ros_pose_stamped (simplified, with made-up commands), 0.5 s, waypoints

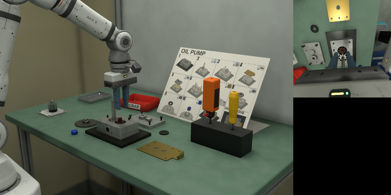R 512 -33 120, 0 0 -100, -100 -8 0, 26. Camera -182 -963 491, 63 72 -29, 75 -66 -2
pose: {position: {x: 0.5120, y: -0.0331, z: 0.1201}, orientation: {x: -0.736, y: 0.677, z: 0.000, w: 0.000}}
gripper: {position: 0.0260}

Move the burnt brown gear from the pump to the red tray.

pose: {position: {x: 0.5114, y: -0.0232, z: 0.1202}, orientation: {x: -0.736, y: 0.677, z: 0.003, w: 0.003}}
